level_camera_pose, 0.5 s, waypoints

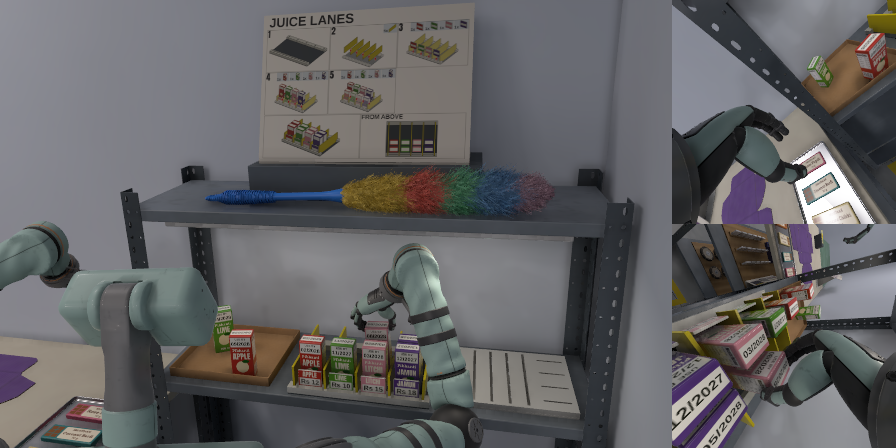R 63 536 1038, 17 86 48, -97 7 22, 42, tips 14 11 104, 17 66 105, 4 66 105. L -486 460 967, 0 100 0, -12 0 -99, 48, tips 12 -9 104, 17 -70 105, 4 -70 105. Base. Camera 648, -1 29 96, 100 4 0
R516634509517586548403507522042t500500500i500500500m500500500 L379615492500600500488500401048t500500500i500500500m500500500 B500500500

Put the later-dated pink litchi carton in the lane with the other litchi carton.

R516638508512587547402502522028t499523496i500485497m499491498
